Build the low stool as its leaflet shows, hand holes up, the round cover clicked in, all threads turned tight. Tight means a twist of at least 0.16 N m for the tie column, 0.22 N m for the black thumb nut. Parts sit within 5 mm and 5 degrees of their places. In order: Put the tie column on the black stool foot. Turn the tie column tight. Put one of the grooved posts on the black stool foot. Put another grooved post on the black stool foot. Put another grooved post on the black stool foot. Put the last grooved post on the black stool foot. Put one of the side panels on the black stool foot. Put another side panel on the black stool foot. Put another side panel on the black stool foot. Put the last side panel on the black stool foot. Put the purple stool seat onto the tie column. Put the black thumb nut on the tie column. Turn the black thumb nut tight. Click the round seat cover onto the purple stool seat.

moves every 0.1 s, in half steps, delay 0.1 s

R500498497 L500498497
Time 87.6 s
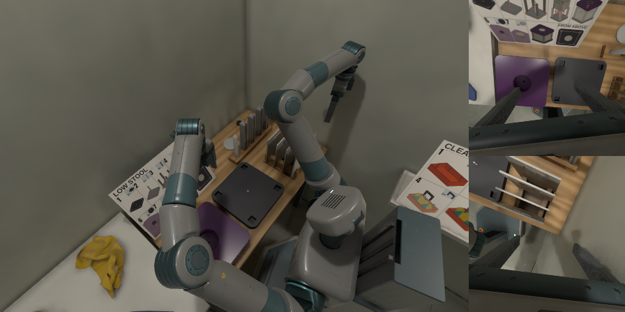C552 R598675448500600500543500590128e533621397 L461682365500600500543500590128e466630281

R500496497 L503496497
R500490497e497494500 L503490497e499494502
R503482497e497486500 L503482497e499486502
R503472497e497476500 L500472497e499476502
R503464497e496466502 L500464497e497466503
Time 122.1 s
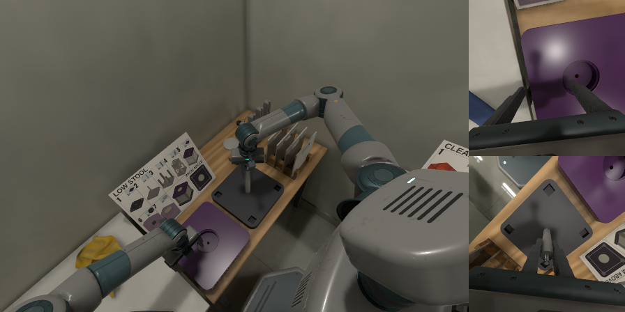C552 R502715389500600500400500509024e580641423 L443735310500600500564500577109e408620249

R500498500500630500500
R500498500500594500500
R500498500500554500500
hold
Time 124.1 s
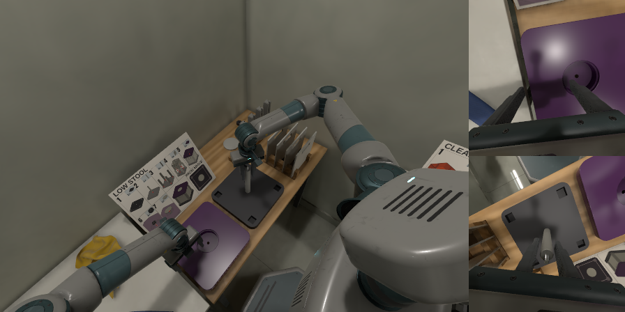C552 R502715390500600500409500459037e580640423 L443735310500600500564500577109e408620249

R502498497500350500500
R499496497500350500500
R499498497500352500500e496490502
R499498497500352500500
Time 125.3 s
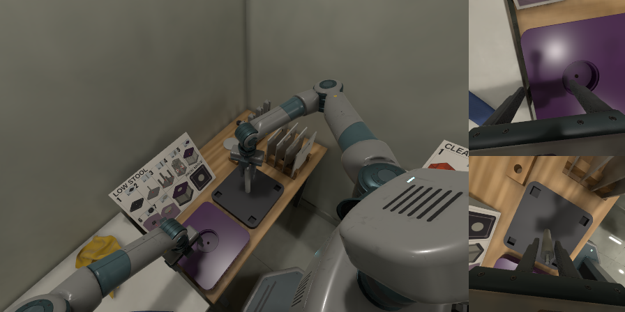C552 R502715389500600500599500489037e579634424 L443735310500600500564500577109e408620249

R501498498500350500500e494488501
R501498498500352500500
R501498498500352500500
R502498497498378499500
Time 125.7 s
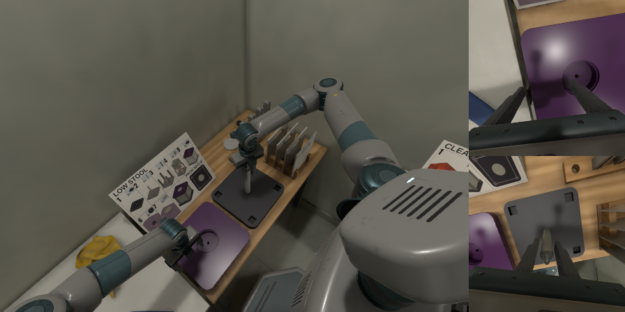C552 R502715390500600500581500558037e579633424 L443735310500600500564500577109e408620249

R499496497500422500500
R499496497500462500500
hold
hold
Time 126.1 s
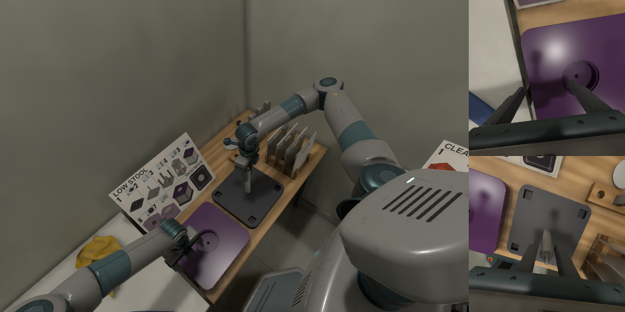C552 R502714389500600500548500588037e579632424 L443735310500600500564500577109e408620249

R501498498
hold
R501498498500500500482
hold
hold
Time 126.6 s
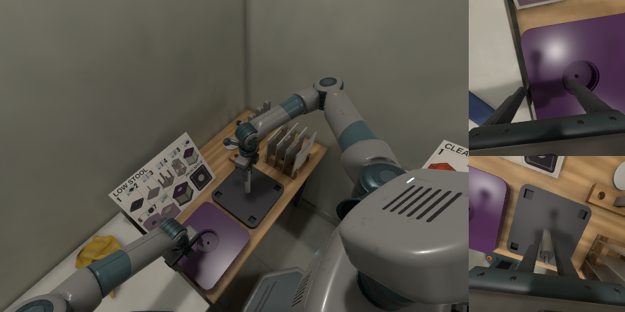C552 R502714389500600500547500588024e579632424 L443735310500600500564500577109e408620249

hold
R501498498500508500494
R501498498500544500500e496498500
R501498498500586500500
R501498498500616500500
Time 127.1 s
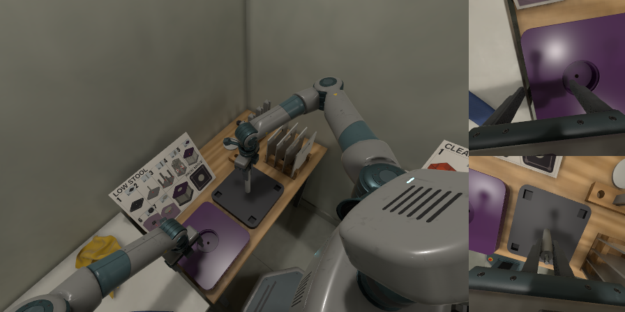C552 R502715390500600500553500585024e579632424 L443735310500600500564500577109e408620249

R501498498500630500500
R501498498500634500500e494506499
R502498497501636498500
R500498496501638498500
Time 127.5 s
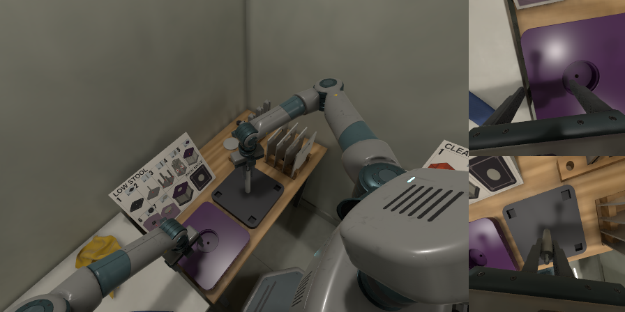C552 R502715390500600500597500524024e579633424 L443735310500600500564500577109e408620249

R500498496501638498500
R499498497500638500500
R499498497500636500500
R499498497501636498500e496508500
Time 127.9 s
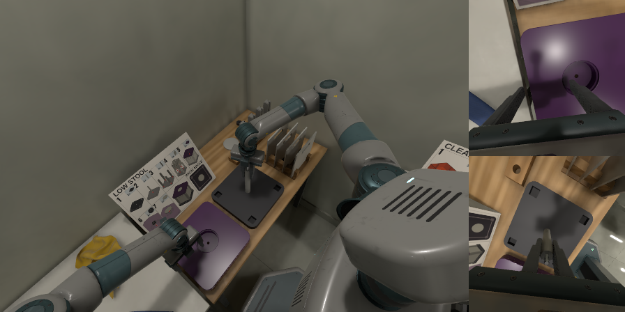C552 R502715390500600500586500449024e580636424 L443735310500600500564500577109e408620249

R499498497501638498500
R499498497501638498500
R499498497500638500500
R499498497500636500500e497512498
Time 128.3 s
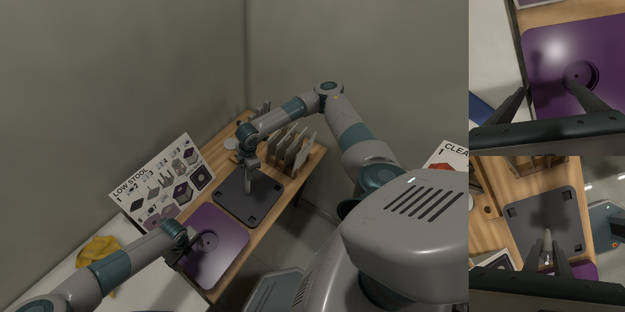C552 R502715389500600500526500403024e580637424 L443735310500600500564500577109e408620249

R499498497500636500500
R498500499500638500500
R498500499500638500500e494508499
R498500499500638500500
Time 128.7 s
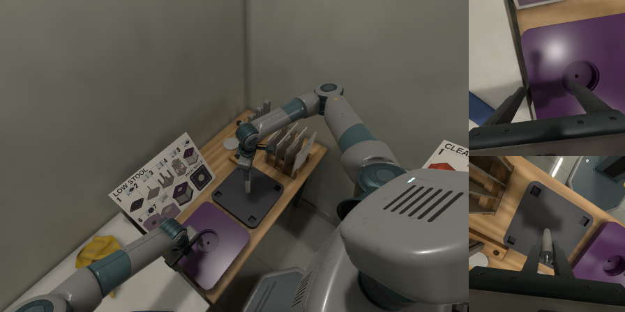C552 R502715389500600500460500408024e580639424 L443735310500600500564500577109e408620249

R498500499500638500500
R500500500500638500500
R500500500500636500500
R500500500500636500500e497508498
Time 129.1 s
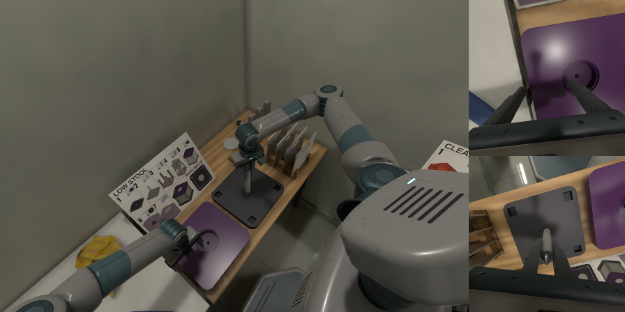C552 R502715389500600500404500471024e580641423 L443735310500600500564500577109e408620249

R500500500500636500500
R500500500500638500500
R500500500500632500500
R500500500500596500500
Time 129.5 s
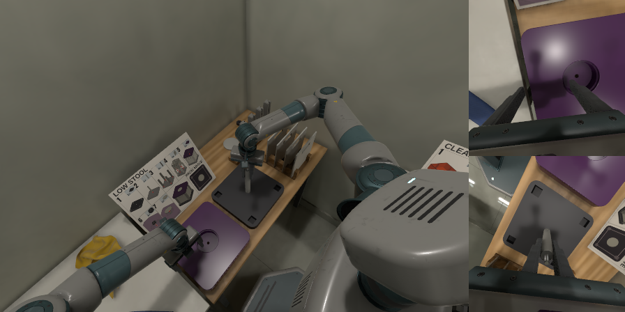C552 R502715389500600500407500537024e580642423 L443735310500600500564500577109e408620249

hold
hold
hold
hold
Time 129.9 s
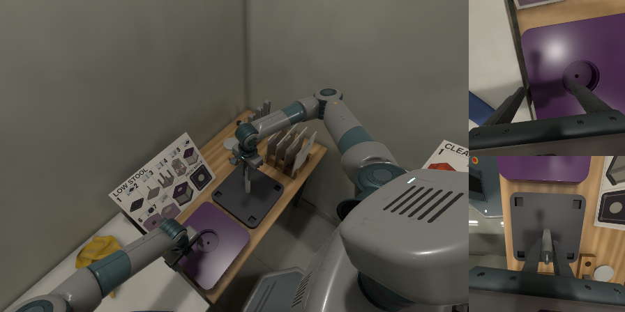C552 R502715389500600500430500571024e580643423 L443735310500600500564500577109e408620249

hold
R501500498500500500513
hold
hold
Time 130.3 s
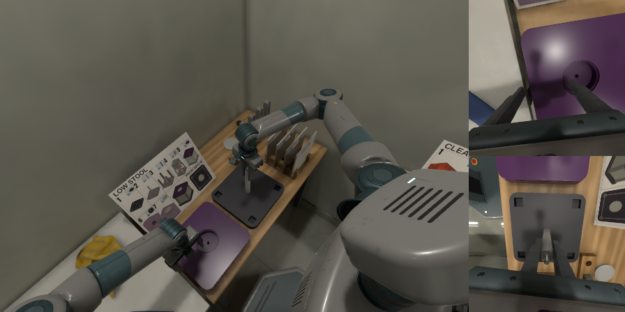C552 R502715389500600500431500572037e580643423 L443735310500600500564500577109e408620249

R501498498
R502496497500474500500
R502496497500430500500
R502498497500388500500e496488502
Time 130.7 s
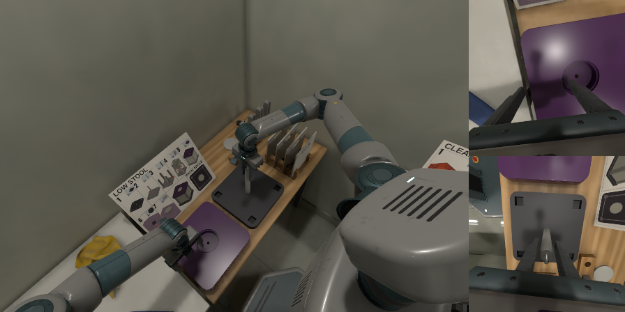C552 R502715390500600500426500567037e581643423 L443735310500600500564500577109e408620250

R501498498500364500500
R499498497500356500500
R499498497500354500500
R499498497500352500500e493486503
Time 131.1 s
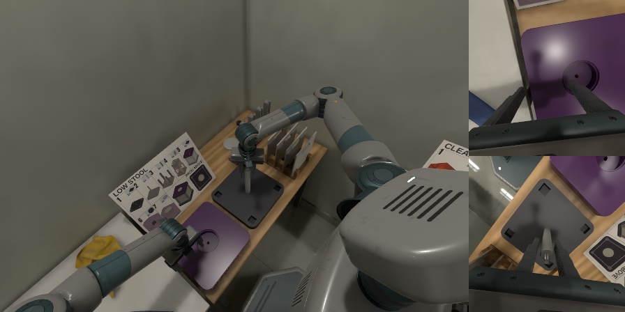C552 R502715390500600500400500500037e580641423 L443735310500600500564500577109e408620249

R501498498500352500500
R501496498500350500500
R502496497500352500500
R501498498500352500500e496486502
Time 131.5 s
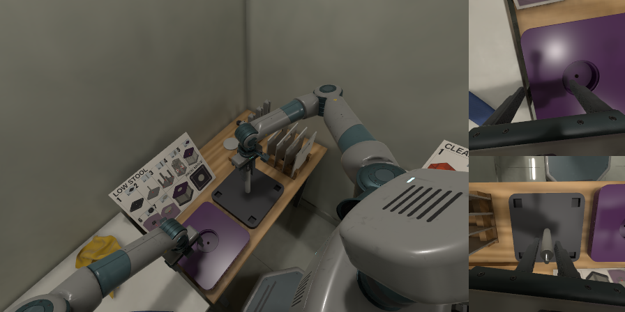C552 R502715389500600500441500419037e580639424 L443735310500600500564500577109e408620249

R501498498500352500500
R499498497500352500500
R499498497498352499500
R499496497498350499500e496490502
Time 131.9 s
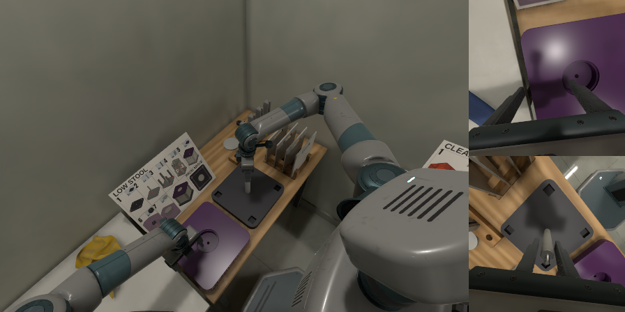C552 R502715390500600500510500400037e579637424 L443735310500600500564500577109e408620249

R501498498500350500500
R502498497500352500500
R502498497500352500500e496486502
R499498497500352500500
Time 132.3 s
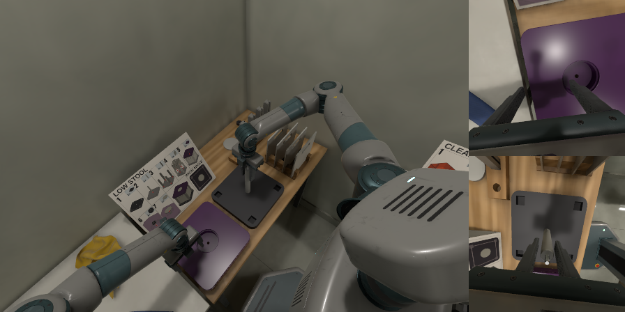C552 R502715389500600500586500449037e579636424 L443735310500600500564500577109e408620249

R499498497500352500500
R499498497498352499500
R501498498498352499500e494490501
R501496498500352500500
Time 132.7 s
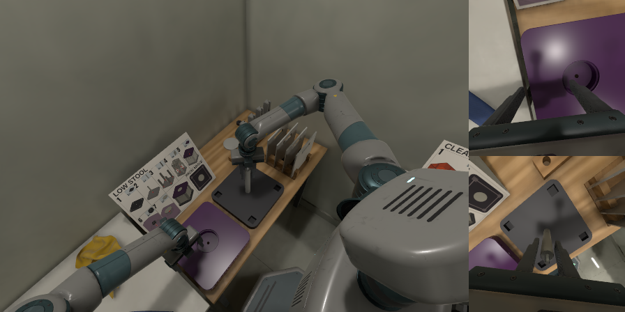C552 R502715390500600500595500530037e579634424 L443735310500600500564500577109e408620249

R501496498500350500500
R502498497500376500500
R499498497500420500500
R499498497
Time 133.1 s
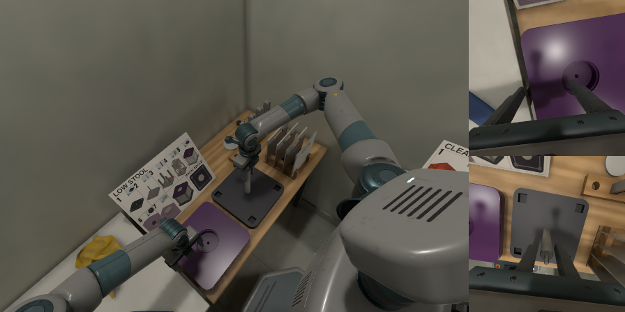C552 R502715390500600500553500585037e579633424 L443735310500600500564500577109e408620249

hold
hold
hold
R502498497500500500482
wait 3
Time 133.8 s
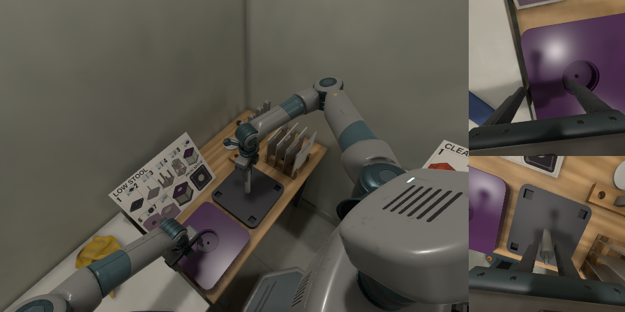C552 R502715390500600500548500588037e579633424 L443735310500600500564500577109e408620249

hold
hold
hold
hold
R501498498500508500494e491494499
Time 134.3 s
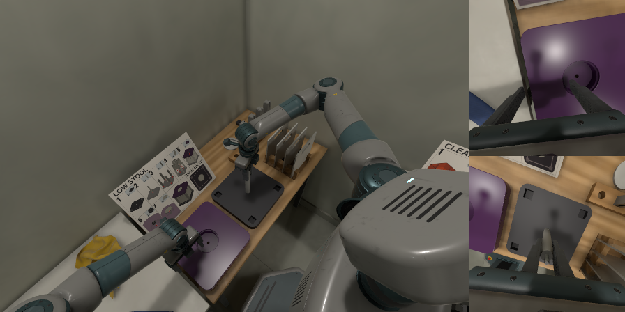C552 R502715389500600500548500588024e579633424 L443735310500600500564500577109e408620249

R499498497500546500500
R501498498500592500500
R501498498500626500500
R501498498500642500500
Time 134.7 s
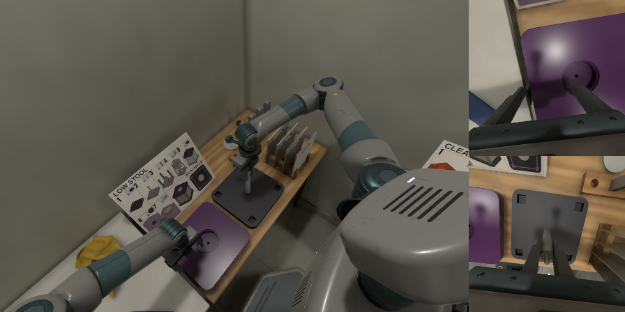C552 R502715389500600500571500570024e579632424 L443735310500600500564500577109e408620249

R501498498501646498500e496508500
R501498498501648498500
R501498498501648498500
R501498498501648498500
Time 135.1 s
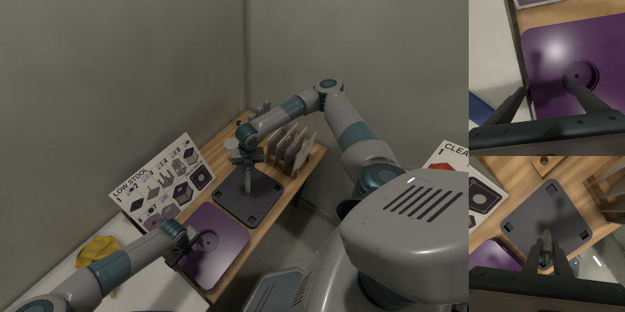C552 R502715389500600500599500485024e579634424 L443735310500600500564500577109e408620249

R501498498501648498500e494510499
R501498498501648498500
R501498498501648498500
R501498498501650498500
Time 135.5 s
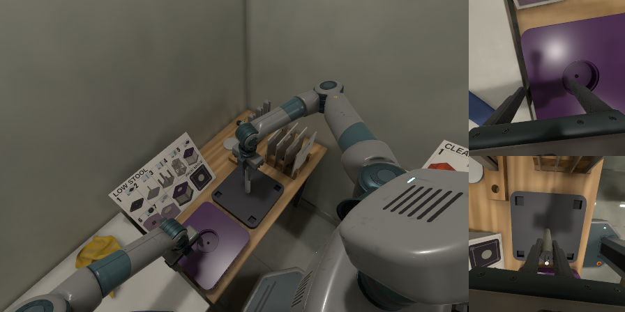C552 R502715389500600500564500423024e580636424 L443735310500600500564500577109e408620249

R501498498501650498500e494510499
R501498498501648498500
R501498498501648498500
R501498498501648498500
